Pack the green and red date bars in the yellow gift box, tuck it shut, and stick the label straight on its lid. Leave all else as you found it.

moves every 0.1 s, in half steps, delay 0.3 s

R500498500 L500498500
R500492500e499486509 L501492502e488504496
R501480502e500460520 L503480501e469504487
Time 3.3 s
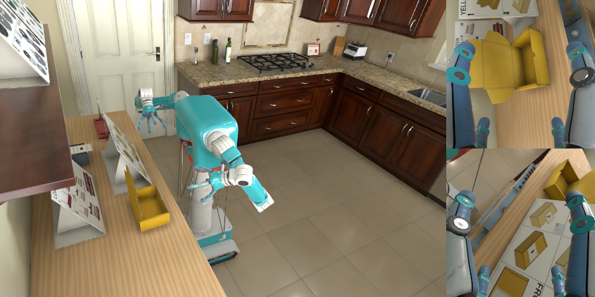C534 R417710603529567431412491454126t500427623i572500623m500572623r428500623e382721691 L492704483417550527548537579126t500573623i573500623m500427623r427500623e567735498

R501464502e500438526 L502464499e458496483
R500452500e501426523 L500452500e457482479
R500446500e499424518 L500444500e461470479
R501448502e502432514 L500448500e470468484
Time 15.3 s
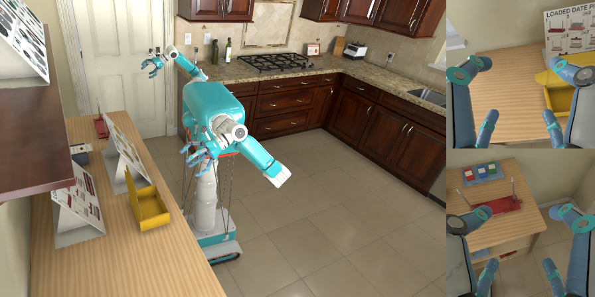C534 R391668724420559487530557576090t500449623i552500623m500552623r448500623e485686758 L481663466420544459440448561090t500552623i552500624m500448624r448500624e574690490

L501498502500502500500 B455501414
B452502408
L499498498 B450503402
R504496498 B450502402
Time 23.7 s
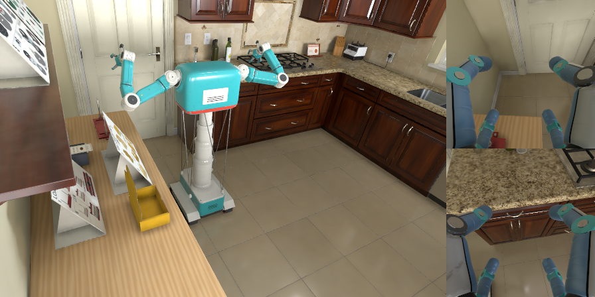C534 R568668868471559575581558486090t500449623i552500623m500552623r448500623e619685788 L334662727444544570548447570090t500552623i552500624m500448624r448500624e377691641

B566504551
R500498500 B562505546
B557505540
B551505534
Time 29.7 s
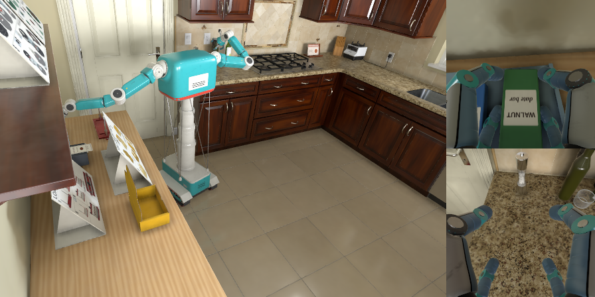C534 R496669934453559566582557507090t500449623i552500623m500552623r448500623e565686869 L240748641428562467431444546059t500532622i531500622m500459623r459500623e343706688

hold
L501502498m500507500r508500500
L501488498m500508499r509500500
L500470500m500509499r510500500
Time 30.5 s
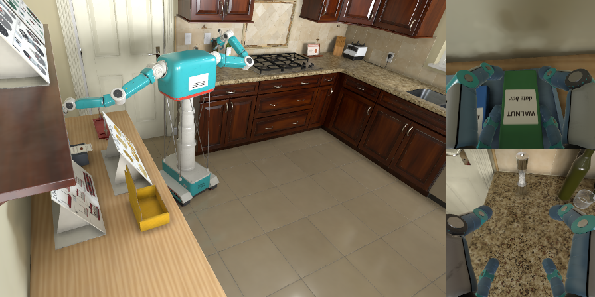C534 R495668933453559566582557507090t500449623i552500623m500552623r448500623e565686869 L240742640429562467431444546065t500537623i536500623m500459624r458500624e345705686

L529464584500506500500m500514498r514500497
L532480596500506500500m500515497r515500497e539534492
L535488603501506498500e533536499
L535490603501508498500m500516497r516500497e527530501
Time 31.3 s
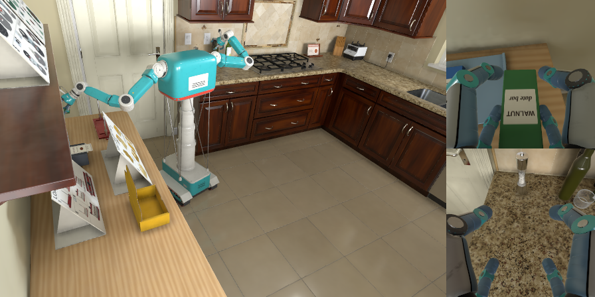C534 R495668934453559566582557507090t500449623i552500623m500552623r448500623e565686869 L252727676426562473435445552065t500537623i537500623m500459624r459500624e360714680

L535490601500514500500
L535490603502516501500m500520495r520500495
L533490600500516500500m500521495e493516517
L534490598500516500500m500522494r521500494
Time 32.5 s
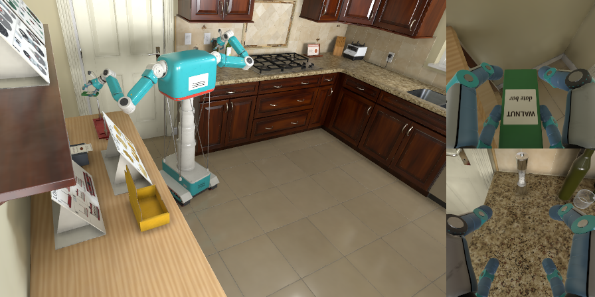C534 R495668934453559566582557507090t500449623i552500623m500552623r448500623e565686869 L275722744422562503459445573064t500537623i537500623m500460623r459500623e354721689

L533492600502528501500m500527492r527500492
L534492598502530501500m500528492
L536492599500530500500r528500492
L535492601500532500500m500529491
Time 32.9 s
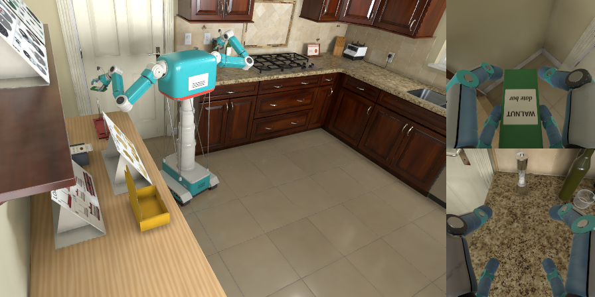C534 R495668934453559566582557507090t500449623i552500623m500552623r448500623e565686869 L283720767424562519475445579064t500537623i537500623m500460623r460500623e347722698

L534492598502532501500r529500491
L533492600502534501500m500530491
L533492600501534498500m500530490r530500491
L535492601501534498500m500531490e474504566
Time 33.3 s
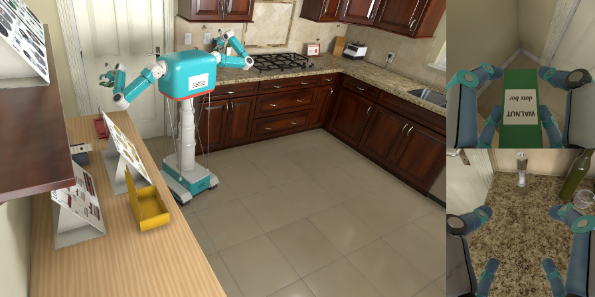C534 R495668934453559566582557507090t500449623i552500623m500552623r448500623e565686869 L291719789430561537495444583064t500537623i537500623m500460623r460500623e339723708

L534492598500534500500r531500490e478504567
L534492598500534500500m500532489
L533490600501534498500r532500489
L533492600501534498500m500533489r533500489
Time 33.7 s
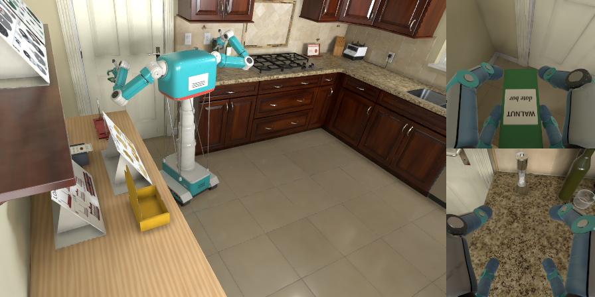C534 R495669934453559566582557507090t500449623i552500623m500552623r448500623e565686869 L299718812442562553516445582064t500537623i537500623m500460623r460500623e333723722

L535492601500534500500
L533490592500532500500m500534488r534500489
L520492557502520501500r534500488
Lr535500488
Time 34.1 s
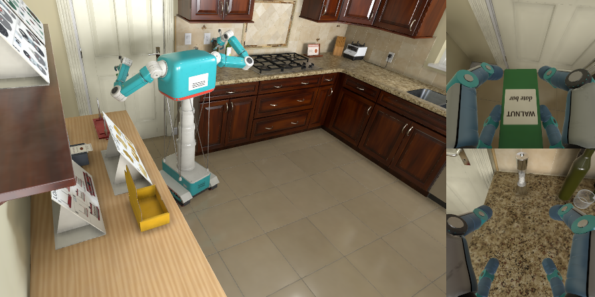C534 R495668934453559566582557507090t500449623i552500623m500552623r448500623e565686869 L306717834458562566536445575063t500537623i537500623m500460623r460500623e329721737

Lm500535487
Lm500536487
Lr536500487
Lm500537486
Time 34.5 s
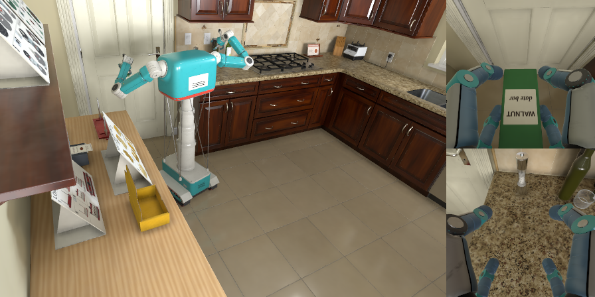C534 R495668934453559566582557507090t500449623i552500623m500552623r448500623e565686869 L309716842463561570543444571063t500537623i537500623m500460623r460500623e328720742

L501496498r537500486
hold
Lm500538485r538500486
hold
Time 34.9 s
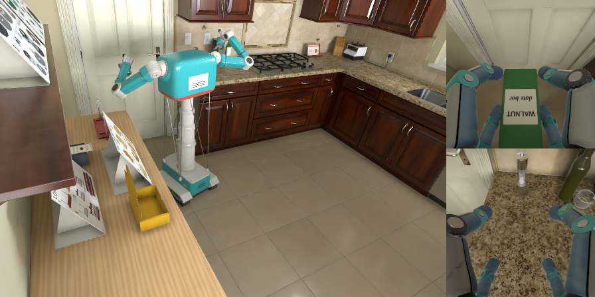C534 R495668934453559566582557507090t500449623i552500623m500552623r448500623e565686869 L309716842463561570543444571063t500537623i537500623m500460623r460500623e328720742

L501496498
hold
Lr538500485 E495500
E479500
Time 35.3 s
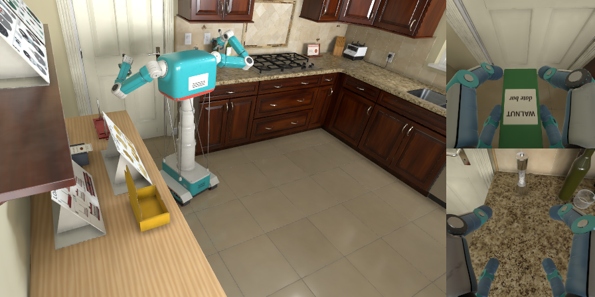C534 R495668934453559566582557507090t500449623i552500623m500552623r448500623e565686869 L309716842463561570543444571063t500537623i537500623m500460623r460500623e328720742

E455500
E427500
E401500
E377500
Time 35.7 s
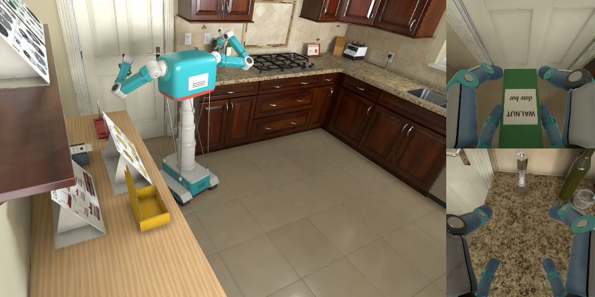C534 R495668934453559566582557507090t500449623i552500623m500552623r448500623e565686869 L309716842463561570543444571063t500537623i537500623m500460623r460500623e328720742

E357500
E342500
E334500
E330500
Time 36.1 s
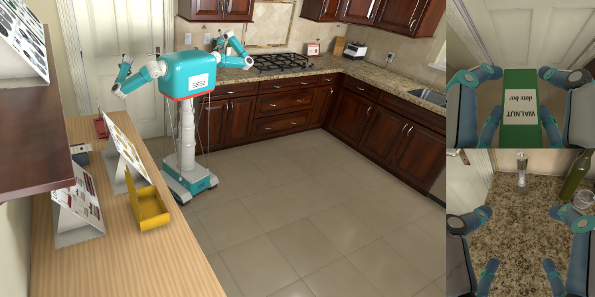C534 R495669934453559566582557507090t500449623i552500623m500552623r448500623e565686869 L309716842463561570543444571063t500537623i537500623m500460623r460500623e328720742

E334500
E343500
E357500
E376500
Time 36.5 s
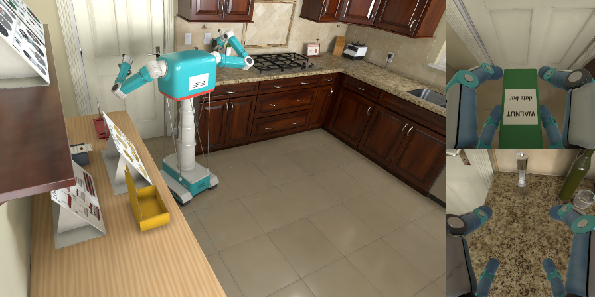C534 R495669934453559566582557507090t500449623i552500623m500552623r448500623e565686869 L309716842463561570543444571063t500537623i537500623m500460623r460500623e328720742

E400500
E428500
E457500
hold
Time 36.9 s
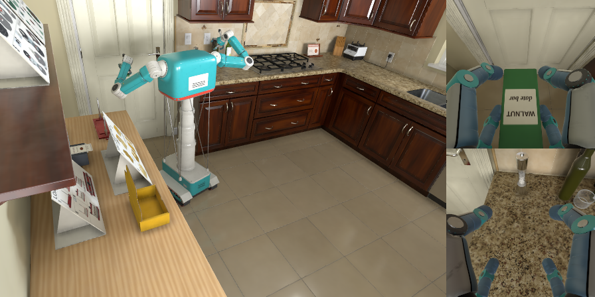C534 R495669934453559566582557507090t500449623i552500623m500552623r448500623e565686869 L309716842463561570543444571063t500537623i537500623m500460623r460500623e328720742

hold
hold
hold
hold
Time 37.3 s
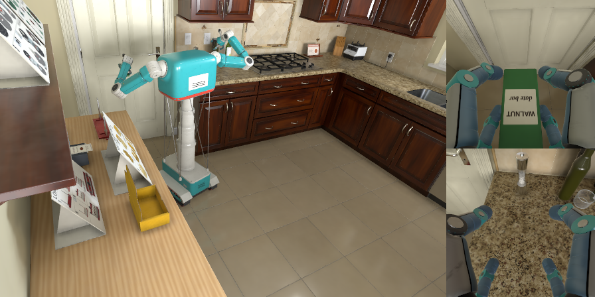C534 R495669934453559566582557507090t500449623i552500623m500552623r448500623e565686869 L309716842463561570543444571063t500537623i537500623m500460623r460500623e328720742

hold
hold
B500500501
B499500503
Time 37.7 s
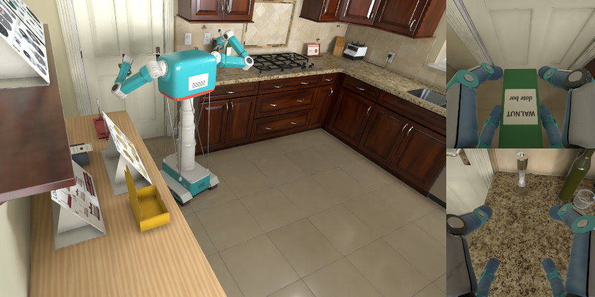C534 R495669934453559566582557507090t500449623i552500623m500552623r448500623e565686869 L309716842463561570543444571063t500537623i537500623m500460623r460500623e328720742

B498500507
B497500510
L502496498 B497500513
B496501515
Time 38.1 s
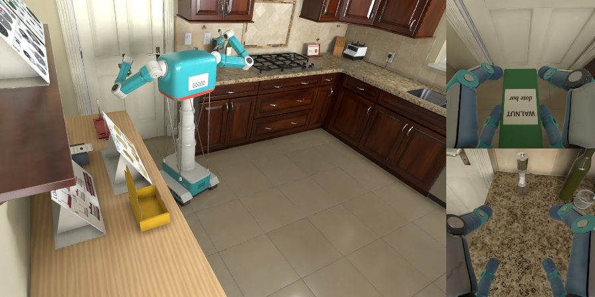C534 R494669934453559565582557508090t500449623i552500623m500552623r448500623e565686870 L309716841463561570542444572063t500537623i537500623m500460623r460500623e329720741

B495501516
B495502518
B495502519
B495503519
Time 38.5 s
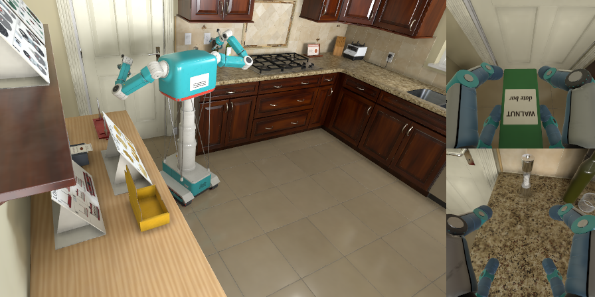C534 R491669935450559564581557511090t500449623i552500623m500552623r448500623e563686873 L308716835460561568539444573063t500537623i537500623m500460623r460500623e332720736

B495503520
B495504520
L502496498 B496504519
B496505518
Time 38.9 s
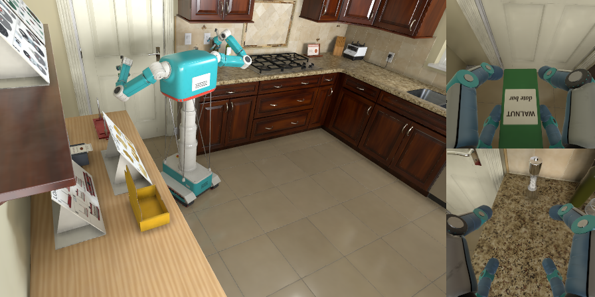C534 R485669935447559561581557514090t500449623i552500623m500552623r448500623e561686877 L308716827457561566536444575063t500537623i537500623m500460623r460500623e336720729

B497505517
B498505516
B498506511
B499506509
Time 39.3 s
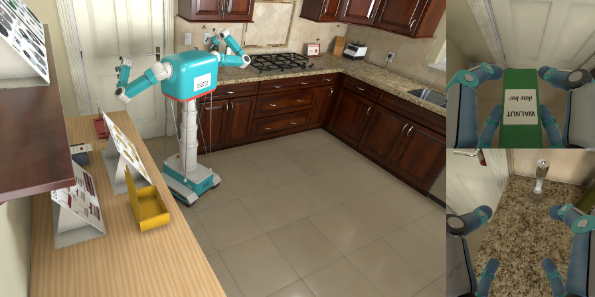C534 R481669936445559559580557518090t500449623i552500623m500552623r448500623e559686881 L308716820455561565533444576063t500537623i537500623m500460623r460500623e340720724

hold
B501507507
B500507511
B498507517
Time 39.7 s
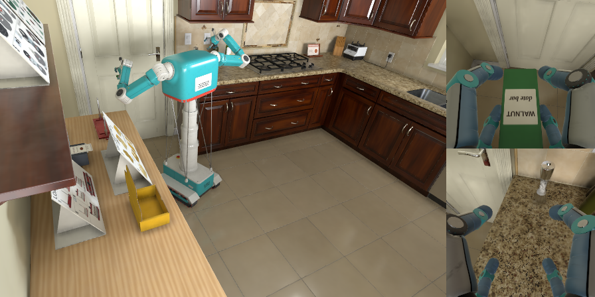C534 R479668936444559558580557519090t500449623i552500623m500552623r448500623e558686883 L309716817453561564531444577063t500537623i537500623m500460623r460500623e342720721

B496507525
R502498498 B494508534
B492508543
L500498498 B491508553
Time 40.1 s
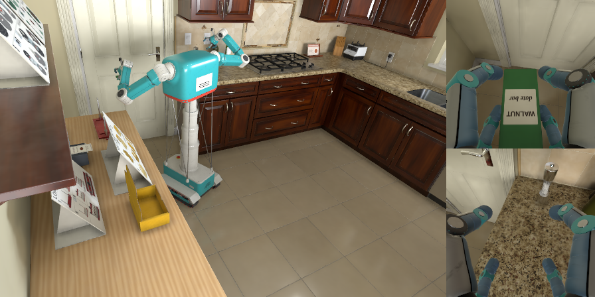C534 R476669936442559556579557522090t500449623i552500623m500552623r448500623e557686885 L309716812451561562529444578063t500537623i537500623m500460623r460500623e346720717

R498496500 B490508561
B488509567
L502496498 B486509574
B484510583
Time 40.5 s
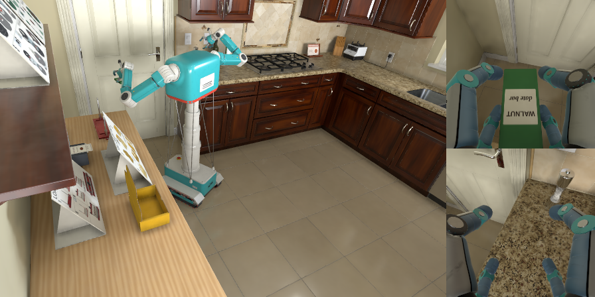C534 R465668935437559550577557529090t500449623i552500623m500552623r448500623e550685893 L311716795446561557521444580063t500537623i537500623m500460623r460500623e357720705

R500498498 B482510591
L498498498 B481511598
B481511603
R498498499 B479512608
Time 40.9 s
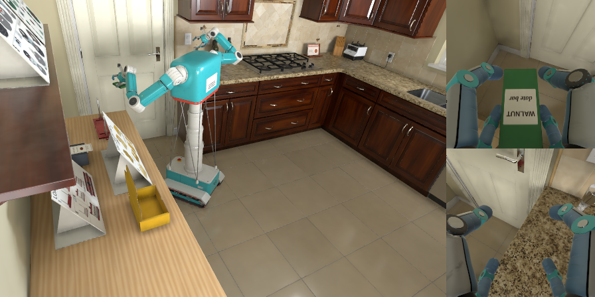C534 R447668933430559540571557541090t500449623i552500623m500552623r448500623e538685904 L318716770437561548508444583063t500537623i537500623m500460623r460500623e377720688

R498498499500498500500 B478512609
B476513612
L503496499 B476515613
B475516613
